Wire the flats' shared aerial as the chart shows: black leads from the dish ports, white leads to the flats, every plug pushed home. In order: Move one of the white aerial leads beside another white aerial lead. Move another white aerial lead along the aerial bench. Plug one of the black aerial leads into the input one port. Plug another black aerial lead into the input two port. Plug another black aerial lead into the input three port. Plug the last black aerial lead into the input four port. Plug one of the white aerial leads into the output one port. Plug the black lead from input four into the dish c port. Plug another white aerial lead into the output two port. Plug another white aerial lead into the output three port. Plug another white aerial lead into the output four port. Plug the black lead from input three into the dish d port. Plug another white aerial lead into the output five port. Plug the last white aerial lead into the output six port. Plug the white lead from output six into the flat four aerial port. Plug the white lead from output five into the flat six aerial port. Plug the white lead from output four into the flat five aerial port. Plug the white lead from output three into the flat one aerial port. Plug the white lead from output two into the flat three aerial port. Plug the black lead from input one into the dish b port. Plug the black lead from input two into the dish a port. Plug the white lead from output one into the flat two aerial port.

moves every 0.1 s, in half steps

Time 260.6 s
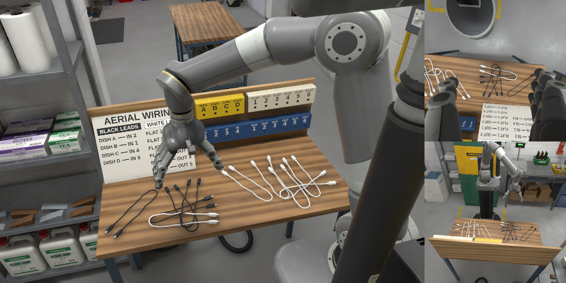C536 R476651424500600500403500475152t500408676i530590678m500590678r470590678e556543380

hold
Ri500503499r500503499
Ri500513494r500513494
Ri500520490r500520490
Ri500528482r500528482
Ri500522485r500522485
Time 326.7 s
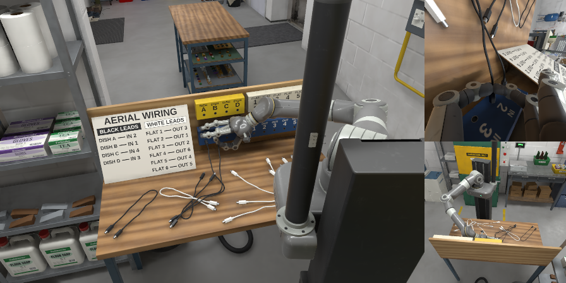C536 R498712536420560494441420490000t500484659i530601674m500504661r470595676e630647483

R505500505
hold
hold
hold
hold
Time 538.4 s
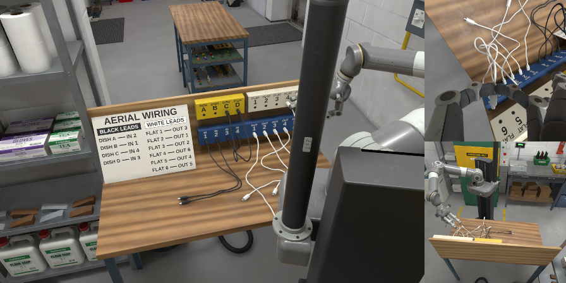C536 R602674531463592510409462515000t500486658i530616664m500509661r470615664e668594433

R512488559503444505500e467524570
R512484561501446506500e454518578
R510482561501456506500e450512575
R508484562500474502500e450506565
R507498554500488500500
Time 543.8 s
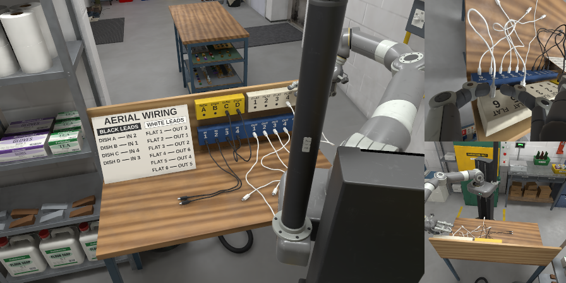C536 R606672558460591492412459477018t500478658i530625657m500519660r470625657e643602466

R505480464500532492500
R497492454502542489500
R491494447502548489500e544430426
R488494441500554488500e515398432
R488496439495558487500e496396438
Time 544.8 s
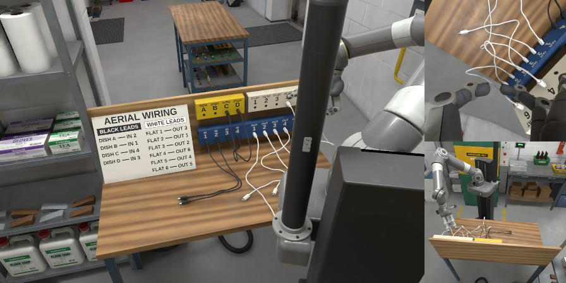C536 R601669528489598514433482572018t500478658i530625657m500519660r470625657e646562437

R483500446488572492500e453448487
R486502448487572494500
R486506448487574496500
R483512444489574498500
R484518442490574500500e468474494
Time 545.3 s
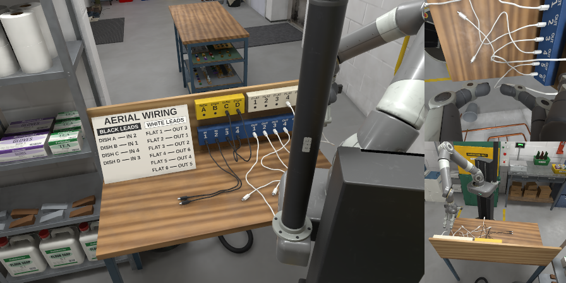C536 R596672513500600507498493600018t500478658i530625657m500519660r470625657e633549434

R486524442490574502500e476482494
R488532439492574502500e476482494
R486536442494570501500
R487534445496562503500
R491528457498550502500
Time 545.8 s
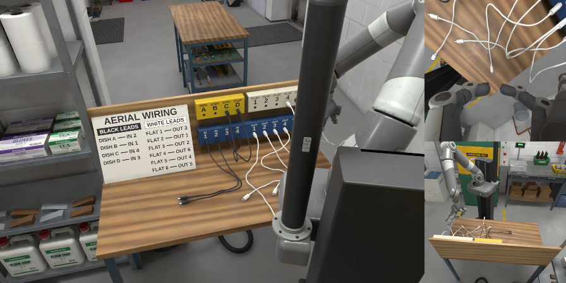C536 R593681497501600501560499580018t500478658i530625657m500519660r470625657e626544433

R496520470498534502500
R496512482498520500500
R499504494
R500500498500500500500
hold
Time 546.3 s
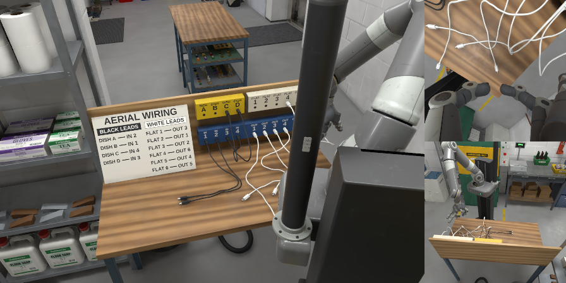C536 R592683494500600500570500572018t500478658i530625657m500519660r470625657e624543432

hold
R500522500t500498500m500502500
R500546500500502500500e513526532
R498570502
R500586502500502500500
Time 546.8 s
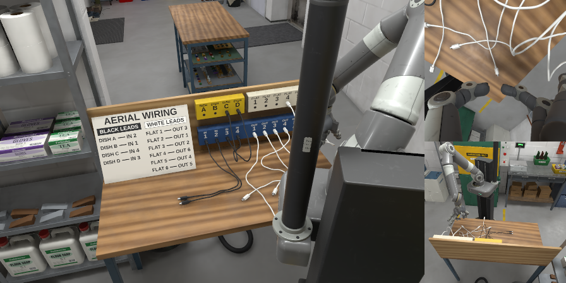C536 R592695494500600500570500571021t500477658i530625656m500521660r470625657e626548439

R500594500500504500500
R500596500502504500500e497554568
R500596500e492558565
R500592500502502500500
R498576500
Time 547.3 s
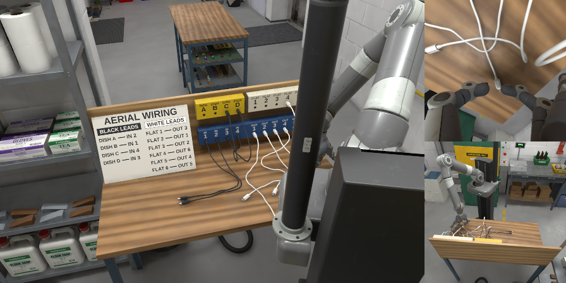C536 R592721494500600499572501569021t500477658i530625656m500521660r470625657e625564458

R500556502502502500500
R502540500
R500530500
R500526502
R500524500
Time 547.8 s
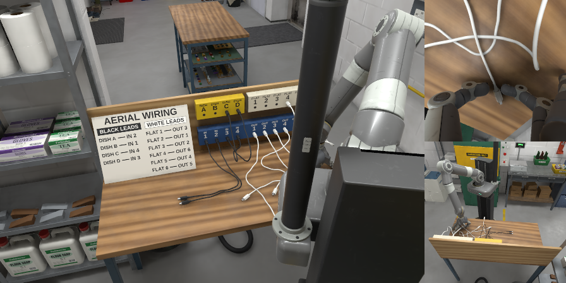C536 R592731494500600500573500568021t500477658i530625656m500521660r470625657e622572465

R500514500
R500504500
hold
hold
hold
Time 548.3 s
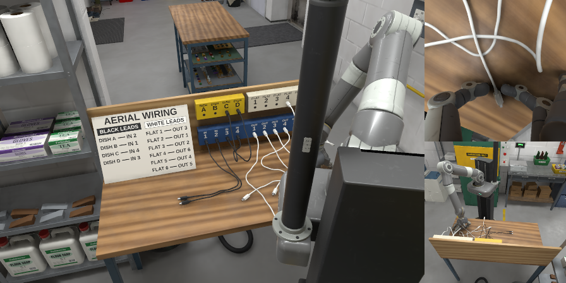C536 R592733494500600500573500569021t500477658i530625656m500521660r470625657e621573467

Rt500505500m500496500
Rt500506500m500495500
Rm500495500
Rt500504500m500495500
Rt500503500m500495500
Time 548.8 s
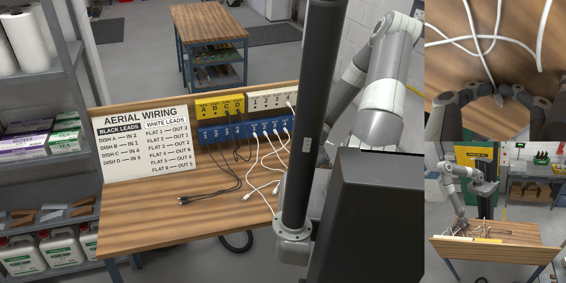C536 R592733494500600500573500569010t500482658i530625656m500515660r470625657e621573467

Rt500503500m500495500
Rt500504500m500495500
Rt500504500m500495500
Rt500505499m500495500
Rt500505499m500500499
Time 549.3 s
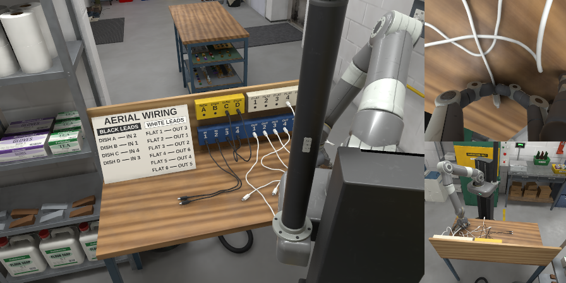C536 R592733494500600500573500569001t500486659i530625656m500510661r470625657e621573467

Rt500505499m500501499
Rt500504497i500497503m500492496r500498502
Rt500504496i500495505m500489495r500495505
Rt500502498i500494505m500492497
Rt500502498i500494505
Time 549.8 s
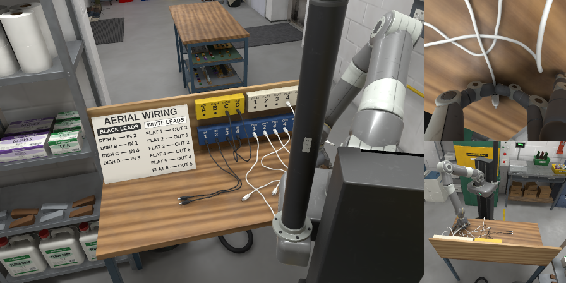C536 R592733494500600500573500569000t500487658i530620661m500510660r470620661e621573467

R500492500i500497502
R500480500i500497502r500499501e510488488
R500468500e513480481
R500462500e510474478
R500464500e508474478
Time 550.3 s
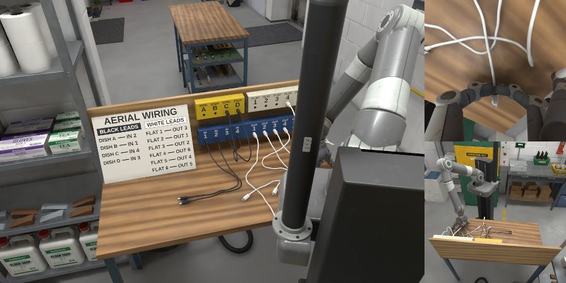C536 R592725494500600500573500569000t500487658i530616664m500509660r470619662e623568463

R500470500r500500499e506480480
R502484498e506490489
hold
R498500500
hold
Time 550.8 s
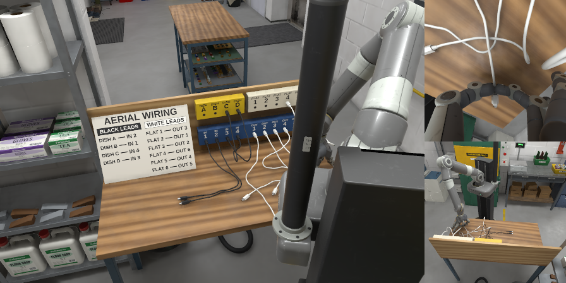C536 R592722494500600500573500569000t500487658i530616664m500509660r470614666e624566460

hold
hold
R501476504
R502448508498500500500
R502422510496502501500
R500406512496500503500e523458442
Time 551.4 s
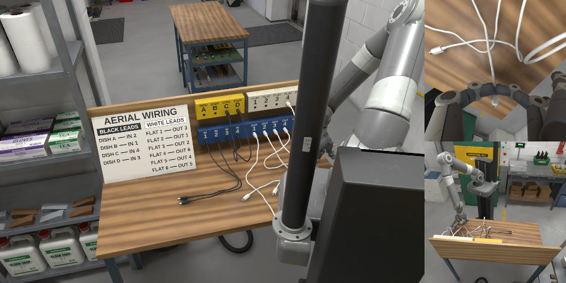C536 R592712495500600499573501568000t500486658i530616664m500509660r470614666e625559454

R501398514495496503500e520458439
R503398514495490503500e513460440
R505402515494472501500e512468449
R509412515492450502500
R513438514492436502500
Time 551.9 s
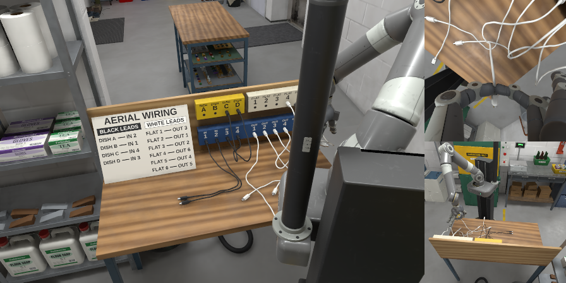C536 R593684499499600495556505583000t500486658i530616664m500509660r470614666e629549438

R514464509494428501500
R513480506496424501500
R515484505496424499500e514508497
R515484505496426499500e514508497
R515484505498426498500e509502494
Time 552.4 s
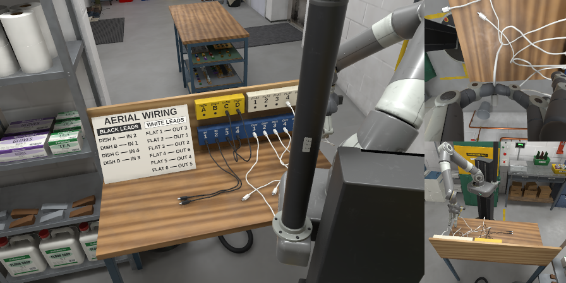C536 R598677501504600492488509599000t500486658i530616664m500509660r470614666e632550436

R514484507498426498500e505500495
R510484510497426496500e504500497
R507484523499426496500e503504504
R504484540500426498500e503510514
R496484562500426498500e500518529
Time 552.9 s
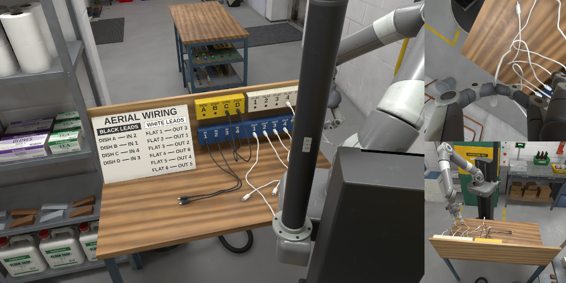C536 R600673506510599496425510566000t500486658i530616664m500509660r470614666e634551436

R489484580500426498500e494526542
R484486593500432498500e490534551
R479486600502436498500e487538558
R479488602502438498500e483538556
R483490597502442498500e480538555
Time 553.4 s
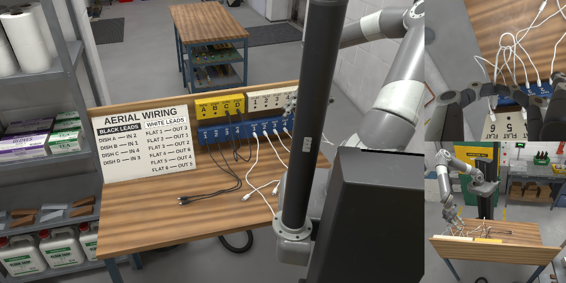C536 R596669532512599503401512506000t500486658i530616664m500509660r470614666e631561450

R484500583502454500500
R488514564502466500500
R492530542502480500500
R495540525504492499500
R497542517
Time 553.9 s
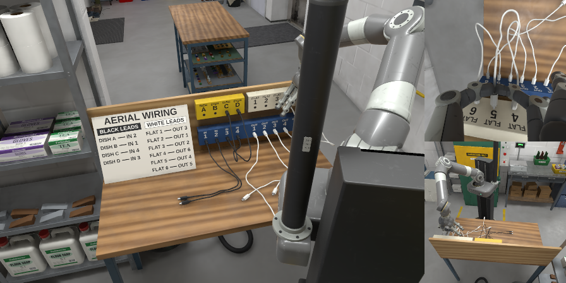C536 R593674548511599507403512478000t500486658i530616664m500509660r470614666e628570461

R498534511502500500500
R499518506
R500506502
hold
hold
